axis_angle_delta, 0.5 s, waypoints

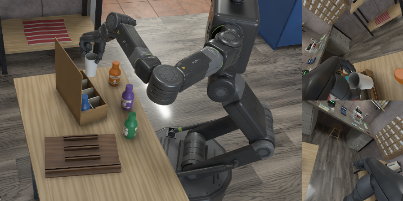R 517 -31 382, 0 0 -100, 100 0 0, 96, tips 15 -12 123, 21 106 124, 4 106 125, -13 107 122, -28 104 102. L 504 219 173, 9 15 -99, -85 53 0, 41, tips 15 -17 124, 24 -73 125, 7 -73 125, -10 -41 58, -22 -41 53. Base. Camera 238 1414 1117, 1 -73 -68, -98 -14 14

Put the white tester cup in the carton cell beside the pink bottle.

right position: 0.0 0.0 0.0
left position: 1.2 4.3 -0.8; rotation: -0.01 -0.04 -1.00 7.3; gripper: 2.6; thumb: 0.1 -0.7 -0.1; index: 0.0 0.4 -0.1; middle: 0.0 0.4 -0.1; ring: 0.0 0.0 0.0; little: 0.1 0.1 0.0
base: 0.0 0.0 0.0
